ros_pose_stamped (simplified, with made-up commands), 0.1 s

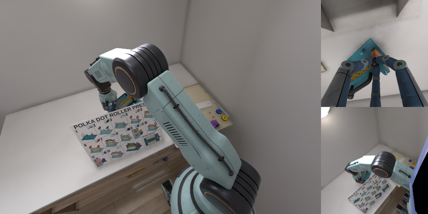R 550 241 121, 0 1 -100, 69 72 0, 15, tips 0 -15 146, 15 4 145, -10 11 146. Base. Head -26 54. Camera 37 178 732, 52 -25 -81, -44 -90 0
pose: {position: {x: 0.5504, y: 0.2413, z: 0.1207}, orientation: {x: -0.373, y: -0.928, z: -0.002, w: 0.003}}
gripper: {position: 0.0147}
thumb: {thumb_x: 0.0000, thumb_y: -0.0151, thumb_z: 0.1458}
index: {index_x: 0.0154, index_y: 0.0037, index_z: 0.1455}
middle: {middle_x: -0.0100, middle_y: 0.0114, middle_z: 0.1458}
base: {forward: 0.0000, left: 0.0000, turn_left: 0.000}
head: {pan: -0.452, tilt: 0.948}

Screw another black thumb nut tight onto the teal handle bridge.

pose: {position: {x: 0.5490, y: 0.2408, z: 0.1197}, orientation: {x: -0.521, y: -0.854, z: 0.002, w: 0.003}}
gripper: {position: 0.0000}
thumb: {thumb_x: 0.0010, thumb_y: 0.0004, thumb_z: 0.1379}
index: {index_x: -0.0096, index_y: 0.0018, index_z: 0.1335}
middle: {middle_x: 0.0020, middle_y: -0.0136, middle_z: 0.1328}
base: {forward: -0.0001, left: 0.0000, turn_left: 0.000}
